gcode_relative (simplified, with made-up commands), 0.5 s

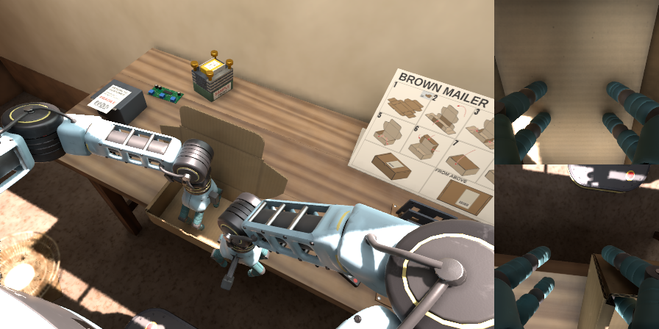R 353 -138 875, 0 0 -100, -13 99 0, 50, tips 18 -33 131, 19 33 131, -19 30 131, -19 -32 131. L 426 7 857, 0 0 -100, 100 -2 0, 58, tips 19 37 131, 19 -37 131, -19 -36 131, -19 36 131. Base. Camera 172 -205 1512, 55 22 -81, 43 -90 5

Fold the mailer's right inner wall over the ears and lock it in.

T1 G91 G1 X0.1 Y8.1 Z-10.4 A0.0 B0.0 C0.0 S49.7
T1 M100 (middle) 0.0 3.7 1.2
T2 G91 G1 X-0.3 Y0.3 Z0.1 A0.0 B0.0 C0.0 S58.9
T2 M100 (thumb) -0.4 -1.3 0.7
T2 M100 (index) 0.0 1.1 -0.2
